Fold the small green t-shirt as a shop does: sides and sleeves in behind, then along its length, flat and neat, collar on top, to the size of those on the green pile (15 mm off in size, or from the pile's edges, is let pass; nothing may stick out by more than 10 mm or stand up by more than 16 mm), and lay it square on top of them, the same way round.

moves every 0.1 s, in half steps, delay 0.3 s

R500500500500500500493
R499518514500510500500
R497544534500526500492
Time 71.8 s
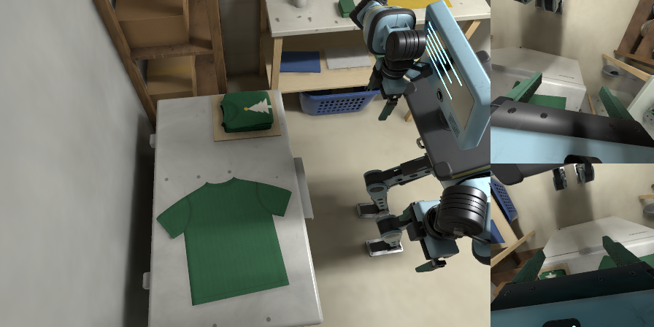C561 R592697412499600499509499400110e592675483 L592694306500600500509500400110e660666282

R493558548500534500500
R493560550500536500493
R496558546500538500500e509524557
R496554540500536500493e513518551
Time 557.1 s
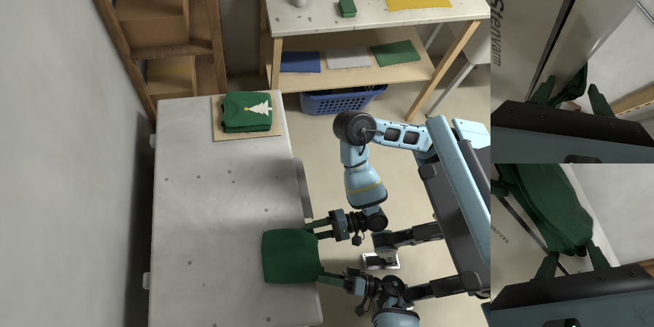C561 R544769334405526484470410531053e573700393 L547768300402502517492406466064e598742217

R512500501
R512500499
R510500501
R504500500
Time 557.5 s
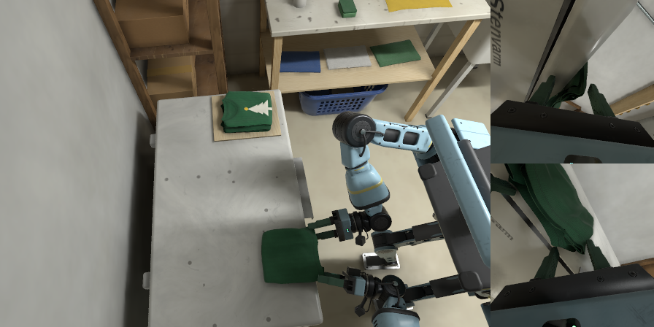C561 R547769335405526484470410531053e573701392 L547768300402502517492406466064e598742217

hold
hold
R502502500
R506504501
R508504501
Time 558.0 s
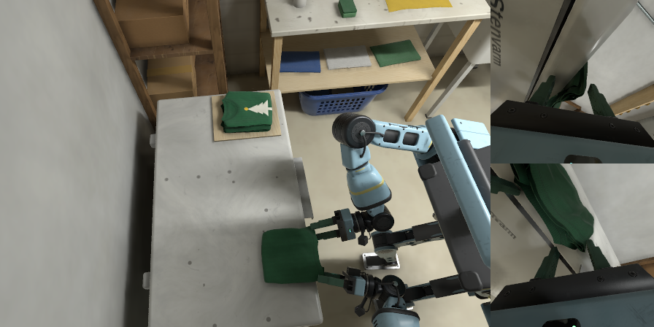C561 R548769335405526484470410531053e573702392 L547768300402502517492406466064e598742217

R510502501
R510502501
R508500501500500500509
R504494500
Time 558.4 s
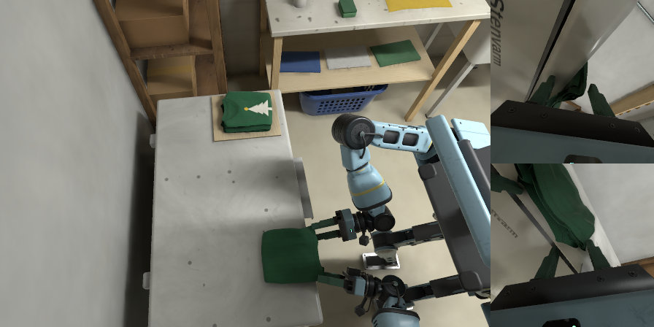C561 R550770335405526484470410531053e572702391 L547768300402502517492406466064e598742217

R500488502500500500510
R494488503
R490490501
R486494499
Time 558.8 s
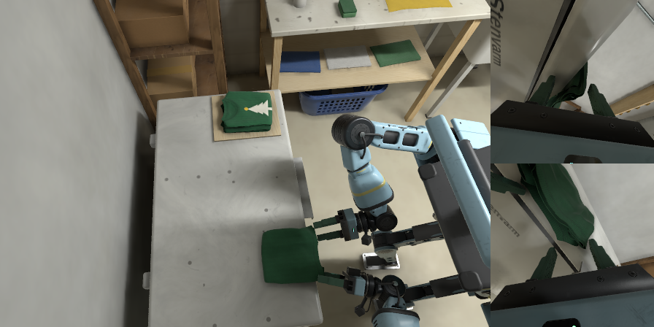C561 R551769335405526484470410531068e572702391 L547768300402502517492406466064e598742217

R484498498
R482500498
R480500498e502492504
R480500498e502492502
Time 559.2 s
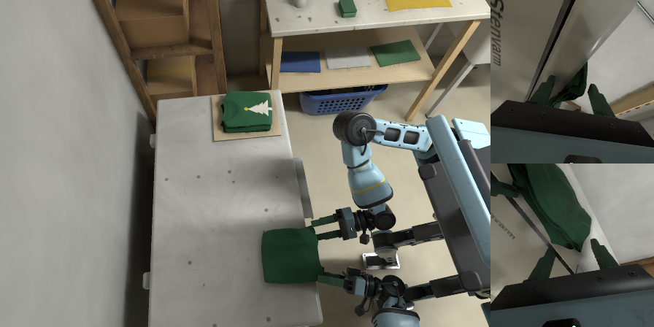C561 R549767335405526484470410531068e573700393 L547768300402502517492406466064e598742217

R484502498e502494500
R488502499e500498504
R490498499
R494498499
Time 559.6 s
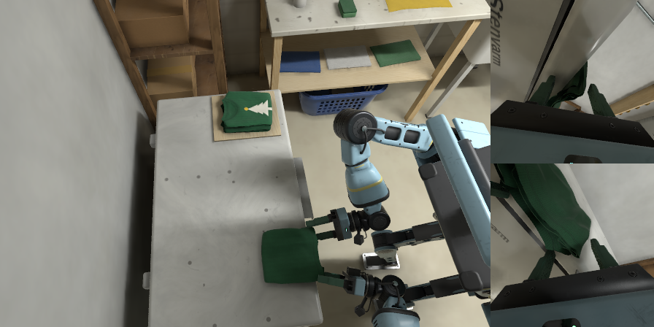C561 R544767335405526484470410531068e573699394 L547768300402502517492406466064e598742217

hold
hold
R502502498500500500489 L500498500500500500491
R502504498500500500478 L502498502500500500482
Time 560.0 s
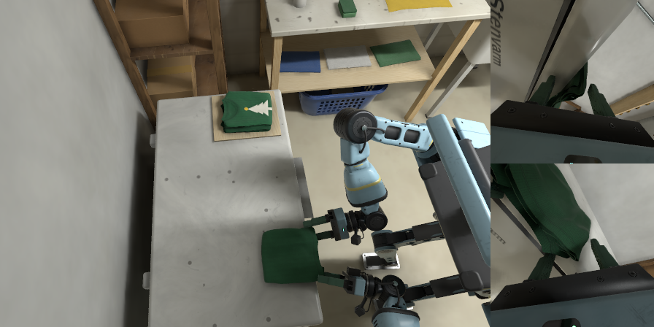C561 R543767335405526484470410531068e573699394 L547768300402502517492406466064e598742217

R502502498 L502498502
R502500498500500500482 L500498502500500500490
R502500498 L500498502
R502498498500500500490 L500498502500500500490
L500498502500500500490
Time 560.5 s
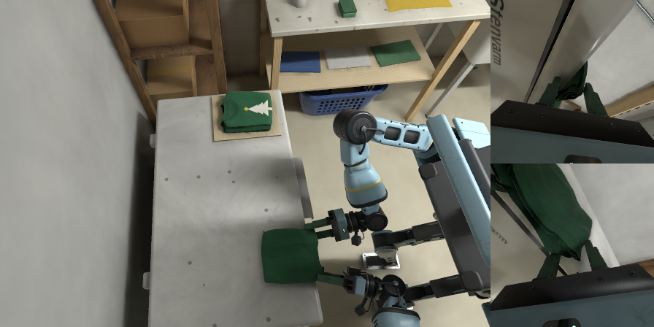C561 R543768334405526484470410531046e573700394 L548768300402502517492406466046e598742217

R500498498 L500496502
hold
hold
R500500500500500500493 L500502500500500500495
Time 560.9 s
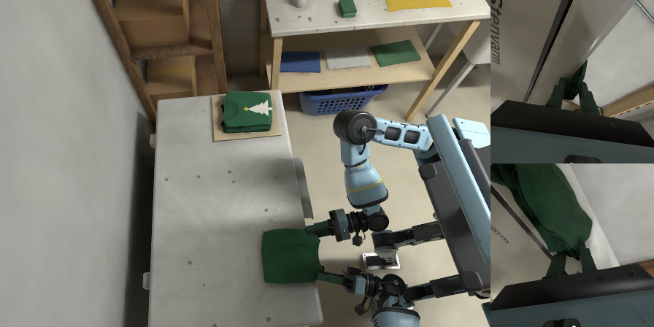C561 R544768334405526484470410531025e573700394 L548767300402502517492406466027e598742218

hold
R500498500 L500500502
hold
hold
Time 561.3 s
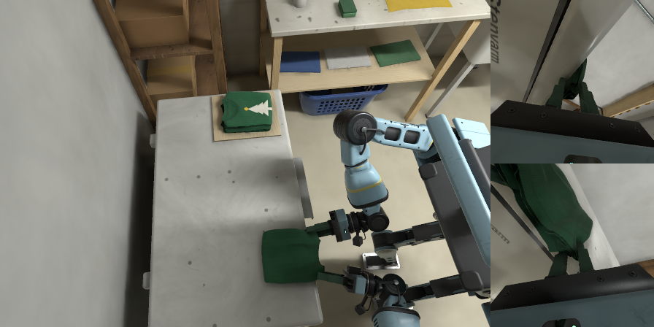C561 R544768334405526484470410531019e573700393 L548767300402502517492406466022e598742218

R500500500500500500494 L500500500500500500493
hold
hold
R500502500
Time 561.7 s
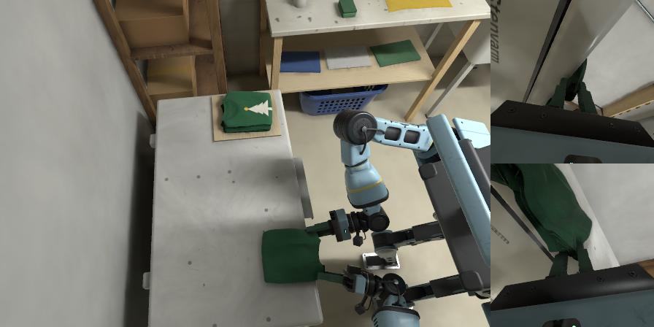C561 R544767334405526484470410531018e573699393 L548767301402502517492406466022e598742218

R500502500500500502496 L502502500500500500495
hold
L500502502
R500502502500500498495 L498502502500500500495
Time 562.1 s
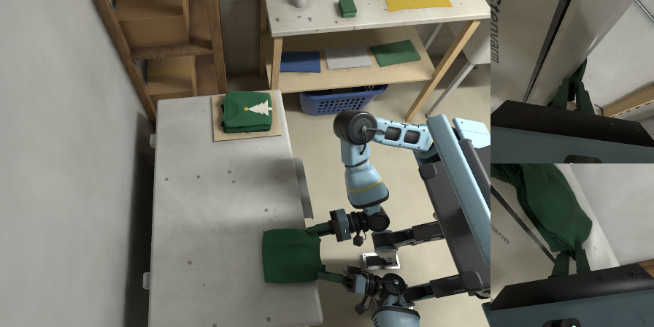C561 R544767334405526484470410531009e573699393 L548767301402502517492406466010e598742218

R500502502500500498495 L500500500500500500495
R500502500
hold
hold
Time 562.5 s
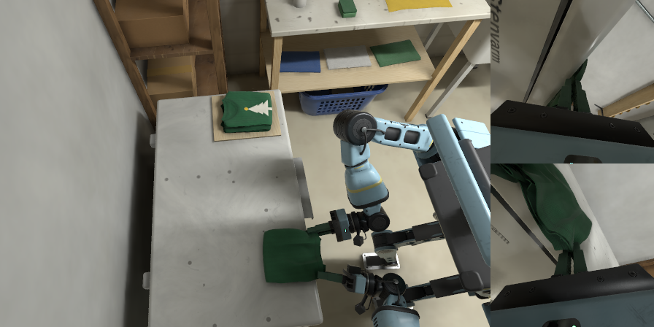C561 R544767334405526484470410531006e573700393 L548767301402502517493406466006e598742218

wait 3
R500496500504498496500 L498496500495500493500
R500492500509496493500 L498490500489500489500
R500488502511496493500 L500486498489502489500
R498484502513498493500 L500484498489502487500
